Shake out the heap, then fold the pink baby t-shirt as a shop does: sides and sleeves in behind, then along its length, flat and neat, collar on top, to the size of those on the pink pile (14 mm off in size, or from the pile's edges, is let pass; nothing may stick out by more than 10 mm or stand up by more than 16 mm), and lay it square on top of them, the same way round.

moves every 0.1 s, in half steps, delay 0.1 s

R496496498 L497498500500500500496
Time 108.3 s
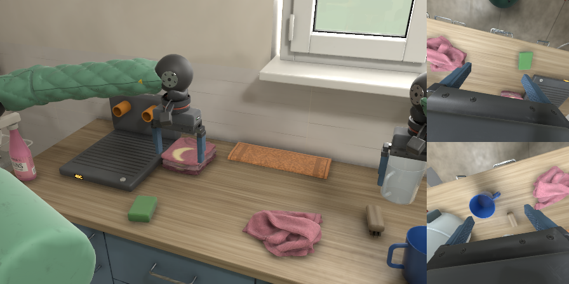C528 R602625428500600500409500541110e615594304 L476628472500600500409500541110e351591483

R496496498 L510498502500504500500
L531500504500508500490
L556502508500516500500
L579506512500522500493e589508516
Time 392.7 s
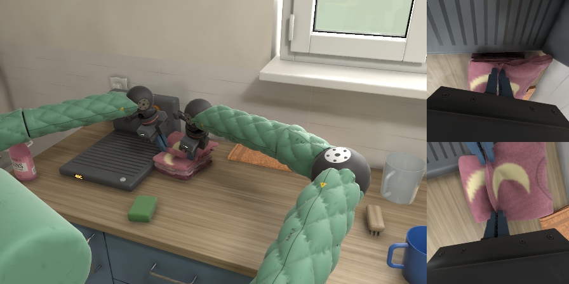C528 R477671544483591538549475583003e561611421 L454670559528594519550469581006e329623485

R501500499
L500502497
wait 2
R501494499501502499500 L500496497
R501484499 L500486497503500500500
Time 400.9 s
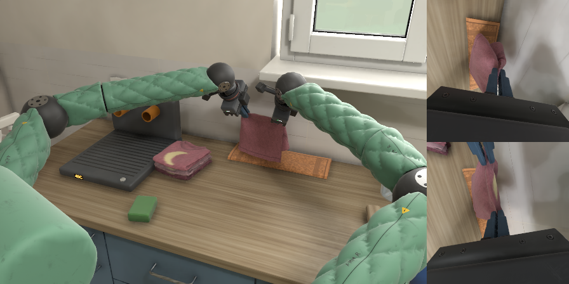C528 R550640550496575566532439572003e590606392 L525640562541578548533438572005e384607491

hold
hold
hold
hold
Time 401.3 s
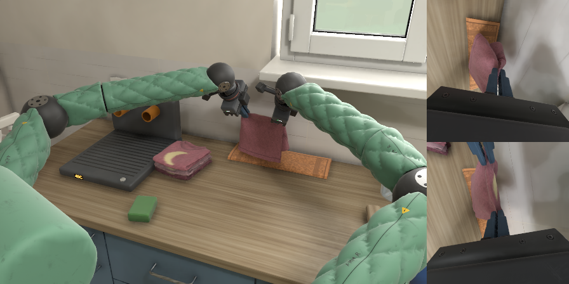C528 R550640550496575566532439572003e590606392 L525640562541578548533438572005e384607491

hold
R495504491 L495504491
R494514484 L494514484
R491524476 L491524476
R490528468 L488528470
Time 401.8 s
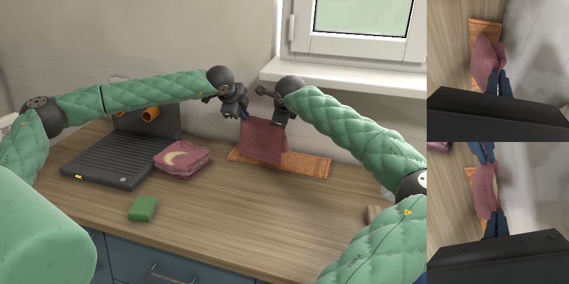C528 R549642548496575566532439572003e591607391 L524642560541578548533438572005e382607491

R486528464 L486528464
R485524460 L483524461
R482518460499500501500 L483520458497500500500
R482516457497500503500e509508492 L482518457496500501500
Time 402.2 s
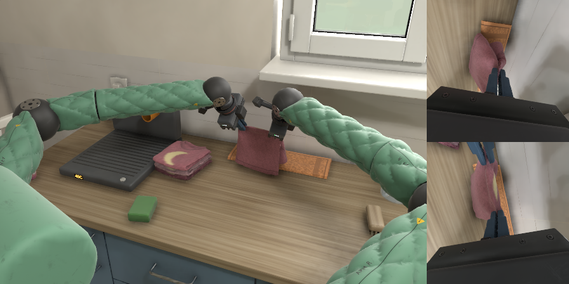C528 R546649541496575566532438572003e595609387 L522649553541578548533438572005e377609492

R481516455496500501500 L481516455496500501500
R481514455496500501500 L481516455496500501500
R479520457496500501500 L479518457496500501500e494510503
R482522460494500503500 L479520460494500503500
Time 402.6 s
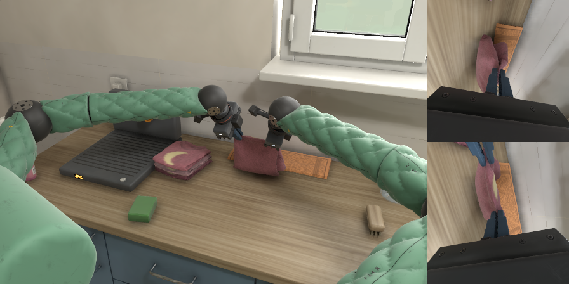C528 R543652531495577564533441573003e599608382 L518653543540579546533441573005e372610492

R480524461494498503500 L482522460494500503500
R482524460494498503500 L483526461494500503500
R482526460494500503500 L482526462493500504500
R482526462493500504500 L482526462493500504500
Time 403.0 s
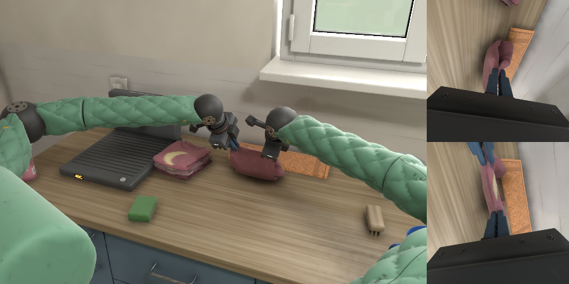C528 R539658523494579561534444576003e602610378 L515659535538582543534444576005e368611492

R482528462491500502500e503510500 L482528462494500503500
R482528462491500502500 L482528462494500503500
R482528462493500504500 L482528462493500504500e500514503
R483530464493500504500 L482530462493500504500e500514503
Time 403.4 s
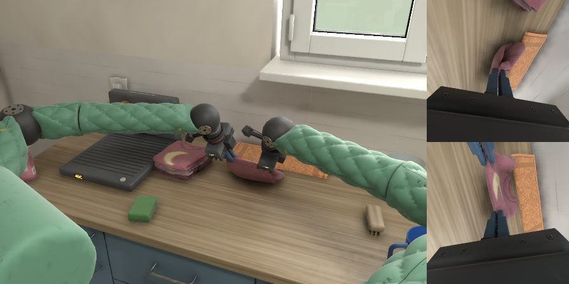C528 R535665516492582556535449579003e603611375 L511665528536585539535449578005e365613492

R483530464491500502500 L483530464491500502500e498520504
R483530464491500502500 L482532465491500502500e498520504
R482534462493500504500 L482534465491500505500
R483532464493500504500 L483532464493500504500
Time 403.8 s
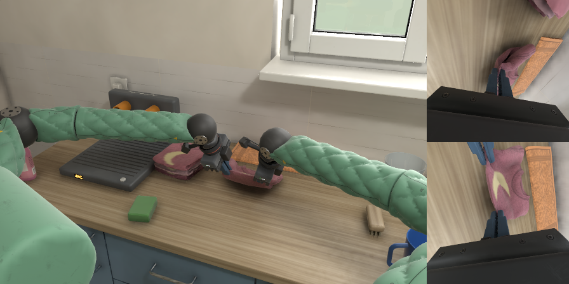C528 R532672508490585552537455581003e605613373 L507672520534588534536454581005e363615492

R483530464491500502500 L485528463491500502500
R483528464491500502500 L482528462490500504500
R482528462490500504500 L482528462491500505500
R482526462491500505500 L482528462491500505500
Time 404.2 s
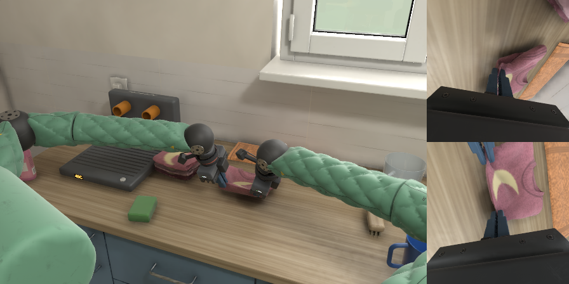C528 R529679501488587547538460584003e607616371 L504679513532590528538461584005e361618492

R484520468493500504500e500514506 L484522468491500502500
R488514475494500503500e497506508 L488514478494500503500
R493506487 L493504487
L497498494499500501500
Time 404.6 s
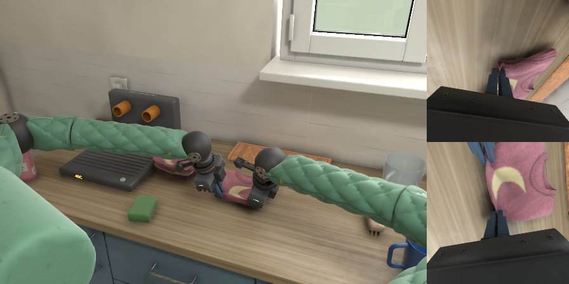C528 R526683495486589543539465585003e608617370 L502684507530592524538465585005e359620493

hold
L499498499
hold
R497496497500500500510 L499498499500500500510
R497496497500500500505 L497496497500500500503
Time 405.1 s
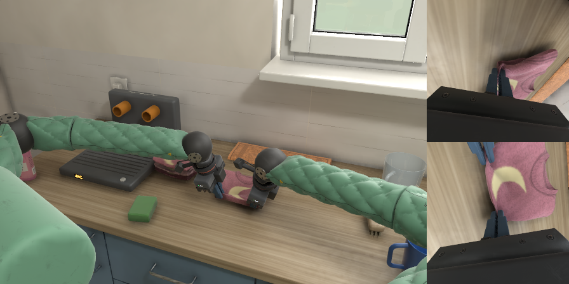C528 R526684495486589543539465585003e608617370 L502684507529593524539466586005e359620493

R497496497500500500508
R497496497 L497496497500500500496
R497496497500500500509
R497496497 L497496497500500500510
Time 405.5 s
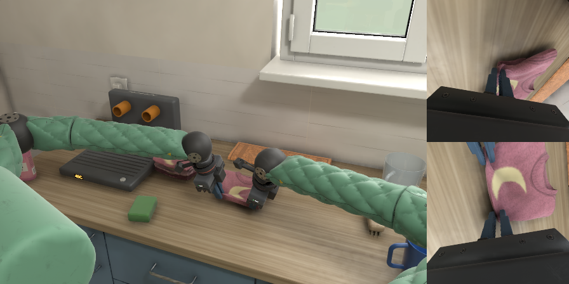C528 R526684495485589543539466585011e608617370 L501684507529593524539466586006e359620493

R499496496
L497496497
R497496497
hold
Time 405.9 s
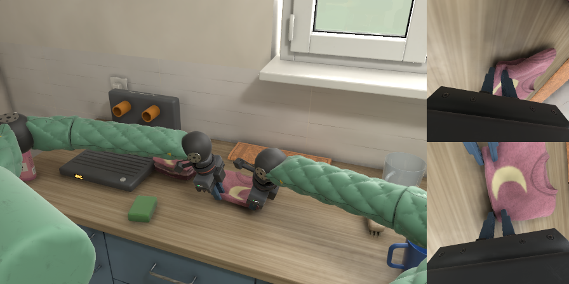C528 R526683494485589543539466585016e608617369 L501684506529593524539466586016e359620493

hold
hold
R499498499
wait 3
R493484490497500500500 L495484488
R491470484496500501504 L492470483497500500503
R495452491494500503500 L495454488493500501500e509482498
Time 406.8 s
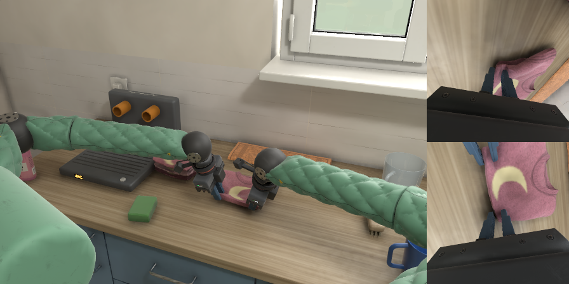C528 R526683494485590542539466586016e608616369 L501683506529593524539466586016e359619492

R501442504490500504506 L501444504490500504506e520478498
R509440524488500505500 L510440523487500507500e531486501
R515446537487500507503 L515444537487500507503
R518458543487500507500 L519460545487500507500
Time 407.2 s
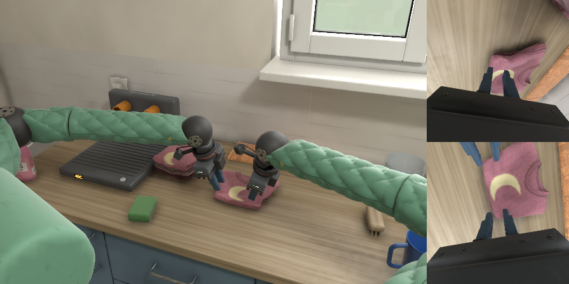C528 R526672494483592536540473588023e606612370 L501672506527595517539473588022e360614492

R518472543487500507500 L518474543487500507503
R519482545487500507500 L519482545486500505500
R519486547487500504505e469510555 L521486546486500505503
R521490549487500504500e465508559 L521490549487500507500
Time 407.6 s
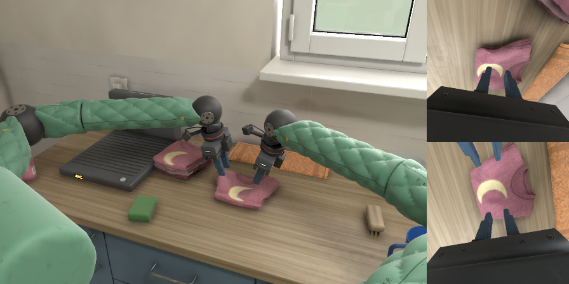C528 R530666504478594527541484590026e602612378 L506666516522597507540484590028e368614492

R522492550487500507503e464514561 L522490550488500505503
R523494555487500507500 L523492555488500505500
R526494558488500505503 L525494556487500507500
R526492560488500505500 L527494562487500507500
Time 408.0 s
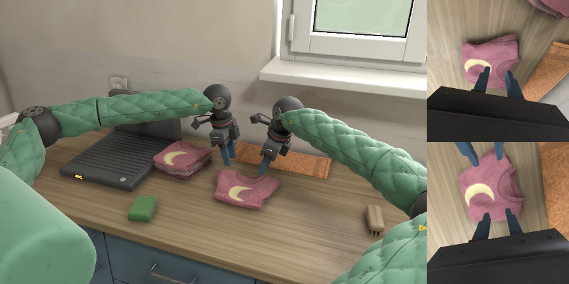C528 R536665516474595517541495591034e596613388 L511665528518598497541495591034e379615493

R526494560488500505500 L529494561488500505504
R522496550490500504500 L524494549493500504500
R515494537491500502500 L515494537494500503500
R506496519 L506496519
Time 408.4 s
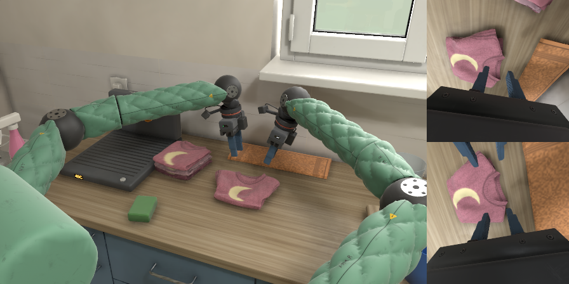C528 R541664528470595508541505591037e587616399 L517664541514598488541505591038e394617493

R501496504
R499496499
hold
hold
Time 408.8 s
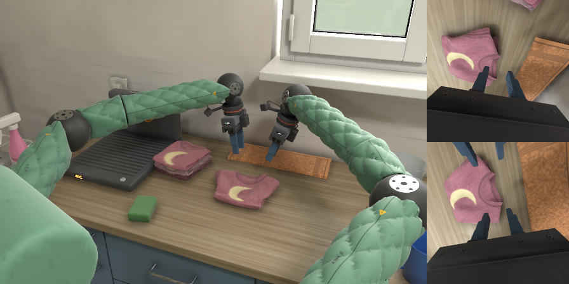C528 R543664531469595506541507591037e585616402 L518664543513598487541507591038e397618492

R496506501 L499506499
R493514501503502500500 L496514498501500499500
R490524501504504499500 L492526497504500499500
R492530500504504499500e494520511 L490532495506500497500
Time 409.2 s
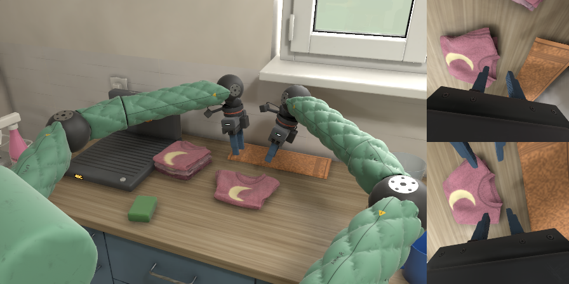C528 R542666532469595507541506591037e585617402 L518666543513598487541506591038e396619493

R490534501507502499500 L493536495506500497500
R493532501507502499500 L494536497506500497500
R497536500504502499500 L496536496506500497500
R499536499504502499500 L497536497506500497500
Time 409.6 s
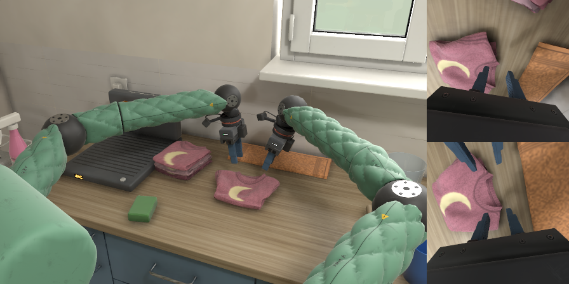C528 R540673532470595512543502590037e587619401 L517674543515598491541502591038e392622494

R499538499504502499500 L499538499506500497500
R499536499504500499500 L499536499
R499528499504500499500 L497528500503500497500
R497520497 L497520497
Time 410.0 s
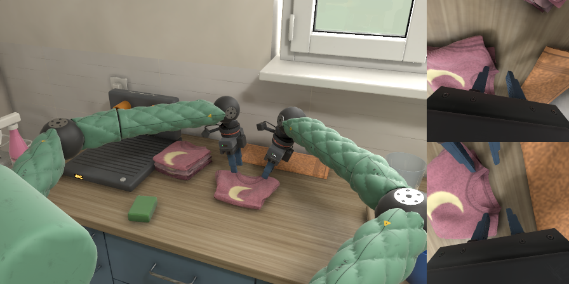C528 R540682532471595515544499590037e588623400 L516683543516599495541498591038e390625494

R497508497501500499500 L497508497
hold
hold
hold
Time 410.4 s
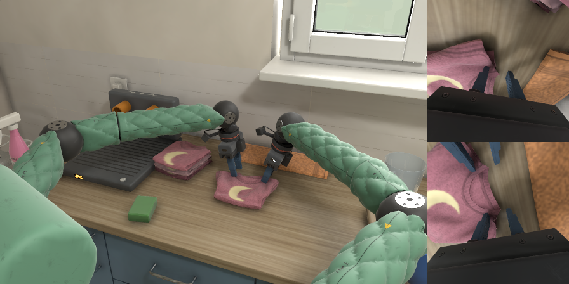C528 R540685532472595516544498590037e589625400 L516685542517598496541497591038e389627495

R499498499501500499500 L499498499503500500497
R497498497504500499494 L499498496504500499492
R497496494506500497500 L497498494506500497500
R496496493506500497489 L496498493507500496487
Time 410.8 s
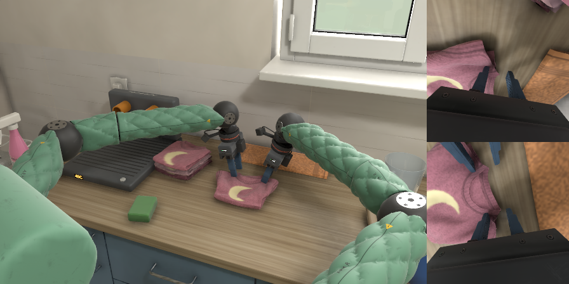C528 R540685532472595518544496590031e589625400 L516685542518598497541495591030e389627495

R496496493507500496500 L496496493507500496500
R496496493507500496492 L495496494507500496494
R495496491507500496500 L496498493507500496500
R493496493507500499492 L495496491506500497492
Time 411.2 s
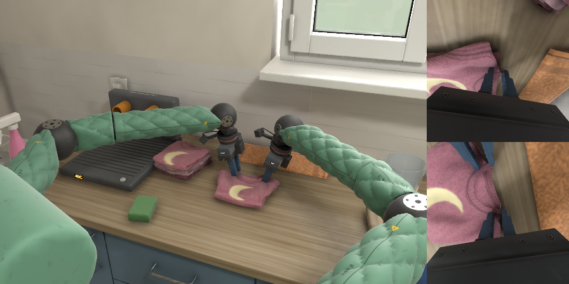C528 R540685531475594522544491589017e591624397 L516685541520598503541489590019e386626495

R493496490507500499500 L495496488506500497500
R496496490506500497497 L495496491506500497496e503504500
R495494491503500497500 L495496491504500499500e504500499
R495496494 L496494493
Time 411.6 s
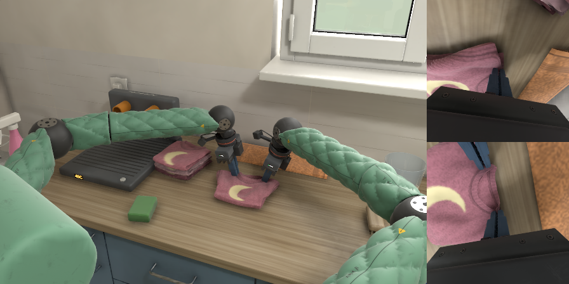C528 R539684529476594526544486589003e593623394 L515685539522597506541485590003e383625495

R496496496
hold
hold
R499496499500500500495 L497498497500500500495
hold
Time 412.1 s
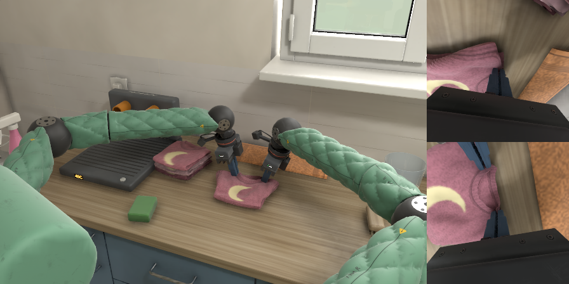C528 R538684529477594526544486589003e594623394 L515685539522597507541484590003e382624495

R499496496
hold
hold
hold
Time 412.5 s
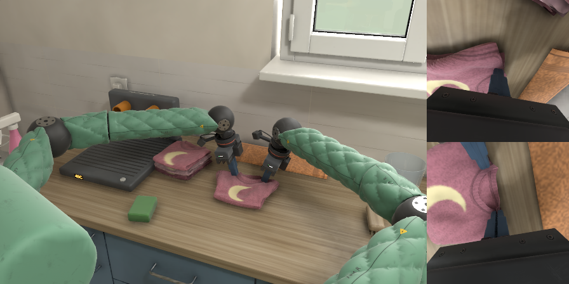C528 R539684528477594526544486589002e594623394 L515685539522597507541484590000e382624495

hold
R497492497 L497492497
R497486497 L497484494
R496478496 L497478494
R496474493e490494512 L496474493
R495472491 L496470493
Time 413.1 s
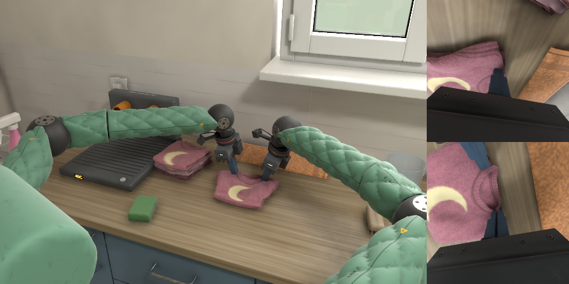C528 R538682528477594526544486589002e594622393 L514683538522597507541484590000e381623494

R495472491 L495468491
R496472490 L495472491
R496472490 L495474491
R496476493 L498478491
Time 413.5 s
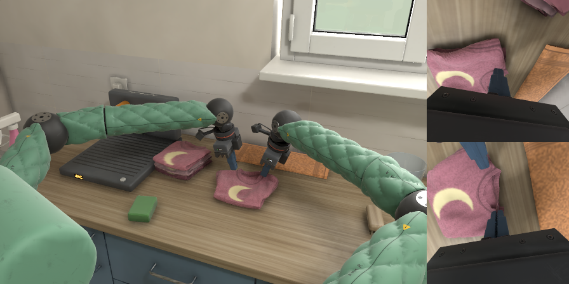C528 R537677526477594526544486589002e594618392 L514677537522597507541484590000e380620494

R497484494 L496482493
R499490496
hold
hold
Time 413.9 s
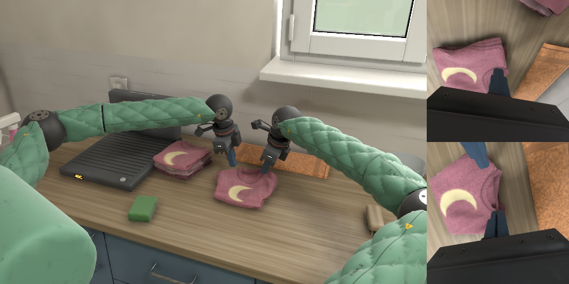C528 R537674525477594526544486589002e594617391 L513674536522597507541484590000e379618494

hold
hold
L503498503496500501512
L507500510489500502524
L509502513487500504500
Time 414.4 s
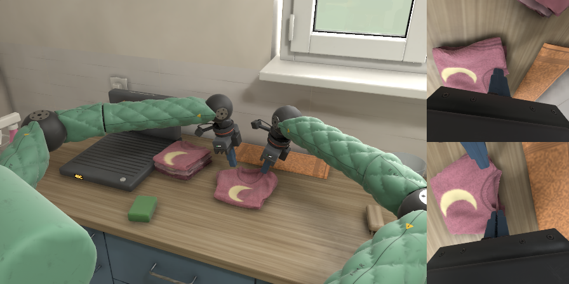C528 R537673525477594526544486589002e594617391 L513674536521598506541486590000e380619494

R499498499 L509502513487500504526
L509500513487500504500
L507498510487500504500
L503498506491500502500
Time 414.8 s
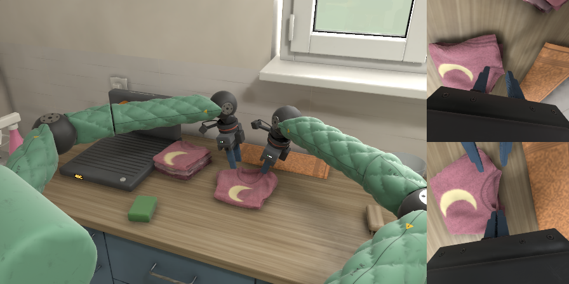C528 R537674525477594526544486589002e594617391 L516675539519598496541496591036e387621494

hold
L499496499
L499496499
L499500499
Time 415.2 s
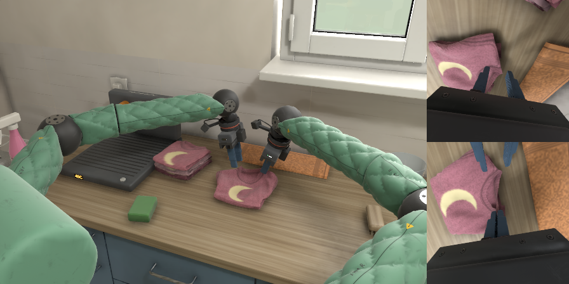C528 R537674525477594526544486589002e594617391 L516675540517598492541500591036e389622494

L499510499499500501500
L499522501494500503500
L499528501493500504500
L499528501493500504500
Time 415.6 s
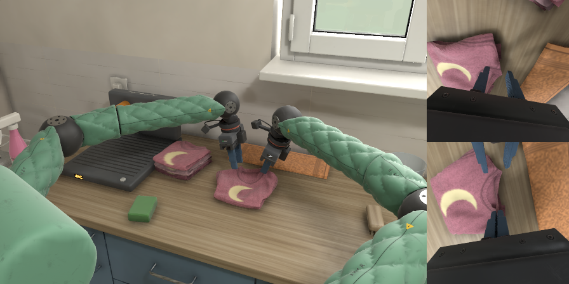C528 R537674525477594526544486589002e594617391 L517678540517598490542502591036e391624494

L500526500494500503500
L500524500494500503500
L499516501
hold
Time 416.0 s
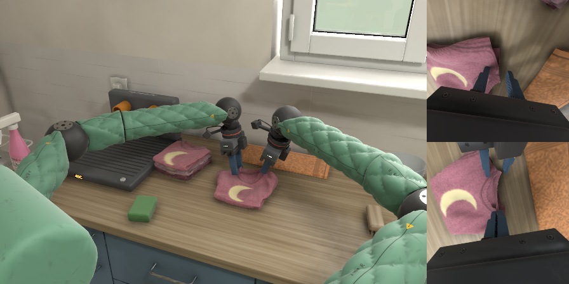C528 R537674525477594526544486589002e594617391 L517685541514598485541508591036e394627494

hold
hold
L499496496500500500496
L497496494497500500489
L496496493
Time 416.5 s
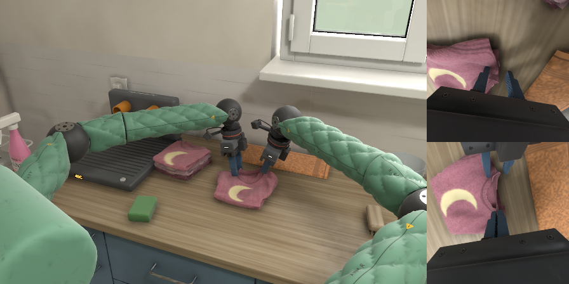C528 R537674525477594526544486589002e594617391 L517685541514598485541508591036e394628494

L495496491499500501493
L493496490
L493496490500500500492
L495496491
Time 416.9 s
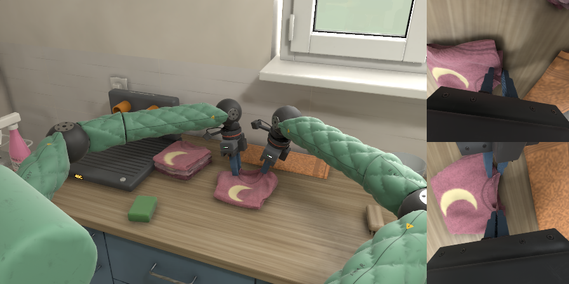C528 R537674525477594526544486589002e594617391 L516685540513598483541510591018e393628494

L496496493500500500497
L496496493
L495496491500500500495
hold
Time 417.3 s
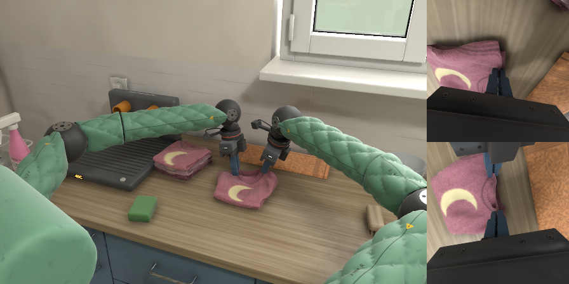C528 R537674525477594526544486589002e594617391 L516685538513598483541510591004e392628494

L496498496
L497498497
hold
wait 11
R497496497 L496486496501500499500
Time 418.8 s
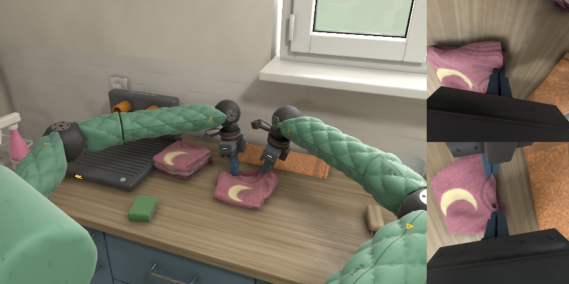C528 R537674525477594526544486589002e594617391 L515685538513598483541510591002e391628494

R497494497499500501500 L496472493507500496500
R495492494494500503500 L493458490512500495500
R493488490491500502500 L491450484514500492500
R493484487491500502500 L491448481514500492500
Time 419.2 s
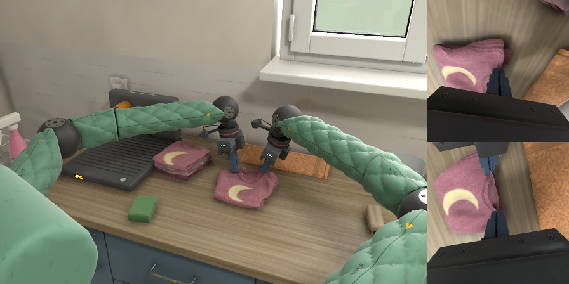C528 R537673525475594524544489589002e594617392 L514679536516598489541503591002e388625494

R493480487493500504500 L489450480516500494500
R491476484 L490452477512500495500
R489472480 L487452474507500496500
R487462471501500499500 L484454468
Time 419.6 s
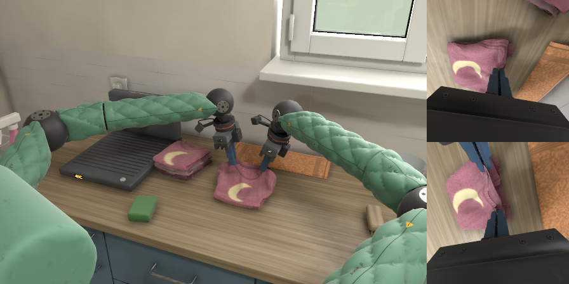C528 R535669522473594520544493590002e594616391 L513669532520598499541493591002e381618494

R483454464 L483454464504500499500
R480452458503500497500 L482458462
R479458457 L483464461503502497500
R480466458503500500500e506486486 L482470460503504497500e489488497
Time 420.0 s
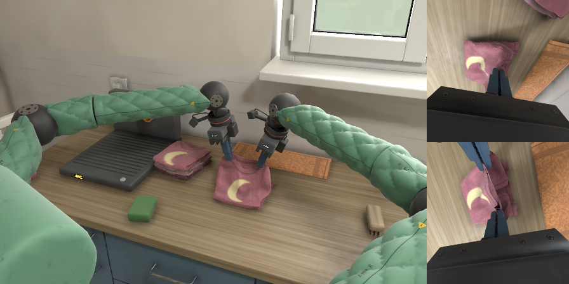C528 R532660514475594522544491589002e596611386 L509661525521598501541490591002e375613493

R478474458503500500500 L480474458503506500500
R478474455 L478476455503506500500
R479476451501500499500 L477476451504506499500
R477480451 L477480451504508499500
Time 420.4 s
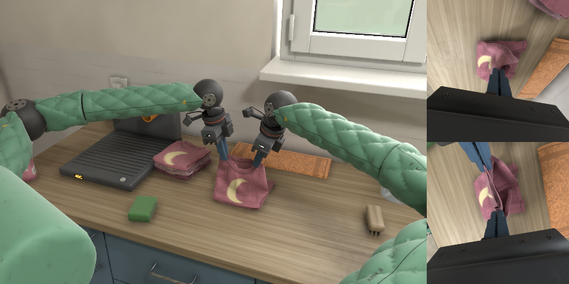C528 R528655505475594524544489589002e599607380 L505656516522597503544487589002e369609491

R477484451501500499500 L477484451504508499500
R476492451501500499500 L478492452504508499500
R478498452503498500500 L478496452504508499500
R478502452503500500500e509502483 L478502452503510500500
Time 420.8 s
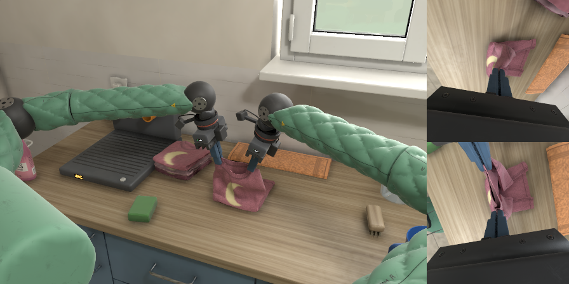C528 R523653495476594525544487589002e602605374 L501654506523597506549483586002e363608490

R478506452501500499500e509500483 L478506452504510502500
R476512451503500497500e509504486 L476512451506510500500
R479516454e510512488 L478516452504510499500
R480516461e507510490 L482518460503508500500
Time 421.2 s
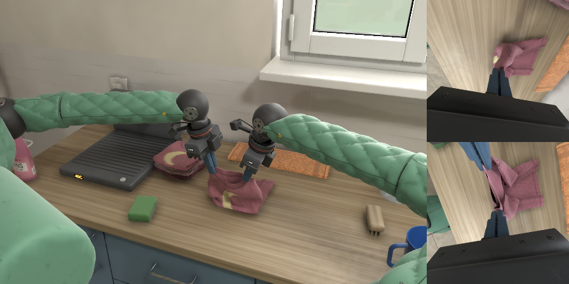C528 R519655485477593528544484589002e605604368 L496656496524597507555480581002e357607490

R486512473501500499500 L487512474503506500500
R494506484 L492504486
hold
hold
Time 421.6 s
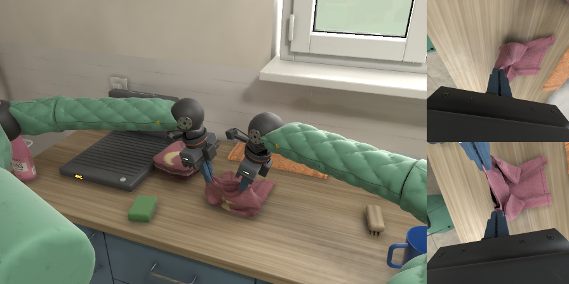C528 R517658480478593528544483588002e607604365 L494659491524597508558479579002e355609489

hold
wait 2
R495502491 L495502491
R489508483 L492508483501502499500
R487514474503500500500 L487516474501504499500
